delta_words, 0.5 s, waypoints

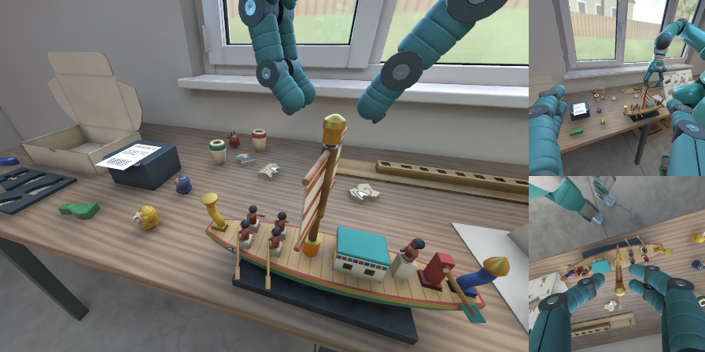R 45 24 139, -1 100 0, -87 -1 50, 31, tips 0 -25 146, 12 23 146, -12 23 147. L -391 -139 -50, 63 11 77, 77 0 -64, 126, tips 0 75 145, 12 -74 147, -12 -74 147. Base. Head -20 33. Camera 293, 0 55 84, 100 0 0

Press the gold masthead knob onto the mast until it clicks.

R left 1 down 23 tipaway 0 close 1t500500500i500500500m500500500 L right 1 tipaway 0 B500500500
